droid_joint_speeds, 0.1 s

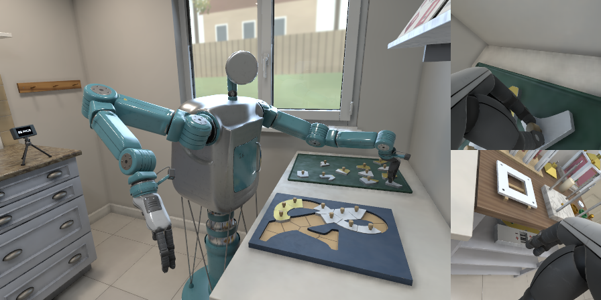R joints 70 147 -90 137 -107 30 -147, 198 -540 122, -5 0 -100, 88 -47 -5, 96, tips 15 -12 123, 21 106 124, 4 106 125. L joints 70 25 -42 49 10 -92 83, 656 416 34, 0 0 -100, -26 -97 0, 3, tips 15 -33 124, 16 -58 125, 6 -44 73. Torso joints 261. Base. Camera 635 -908 527, -52 80 -28, 84 54 -4

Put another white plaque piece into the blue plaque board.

[0.00, 0.00, 0.00, 0.00, 0.00, 0.00, 0.00, 0.00, 0.000, 0.000, 0.000, 0.000, 0.000, 0.000, 0.000, 0.000, 0.000, 0.01, 0.00, 0.00, 0.00, 0.00, -0.01, 0.00, 1.00, 0.005, -0.010, -0.001, 0.000, 0.000, 0.000, 0.000, -0.001, -0.015, 0.000, 0.000, 0.000, 0.00]
